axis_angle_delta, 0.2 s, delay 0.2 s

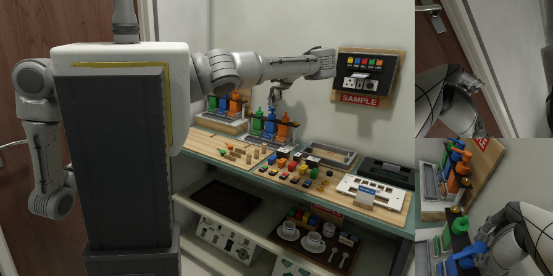R 682 -583 196, 1 7 -100, 100 8 2, 17, tips 16 32 134, 28 66 136, 5 63 134, -11 47 60. L 204 318 441, -28 33 90, 0 -94 35, 104, tips 9 10 133, 25 -112 135, 6 -113 135, -11 -113 131. Base. Camera -701 -161 612, 92 -5 -39, -6 -100 0

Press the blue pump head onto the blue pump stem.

right position: 0.1 0.0 -0.4; rotation: 0.78 0.18 -0.60 2.3; gripper: 1.9; thumb: 0.0 -0.1 0.0; index: -0.1 0.1 0.0; middle: 0.0 0.1 0.0; ring: 0.0 0.0 0.0
left position: 0.1 0.0 0.0
base: 0.0 0.0 0.0
